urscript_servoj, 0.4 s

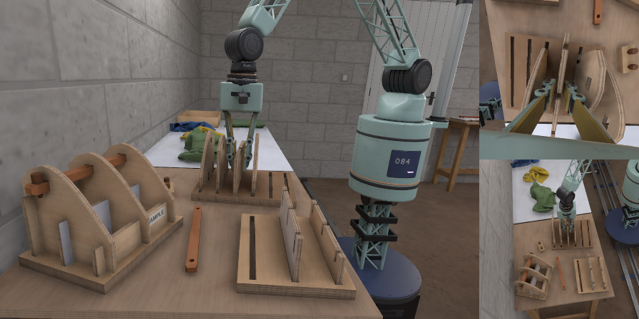R joints 62 45 101 0 33 -54, 401 -696 82, 0 0 -100, -13 -99 0, 21. Torso joints 157. Camera 1235 -729 338, -96 4 -28, 3 100 4
servoj([1.0810, 0.7924, 1.7699, 0.0019, 0.5813, -0.9509])
rq_move(225)
set_torso([0.157])

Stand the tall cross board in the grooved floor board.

servoj([1.0810, 0.7926, 1.7692, 0.0019, 0.5820, -0.9478])
rq_move(255)
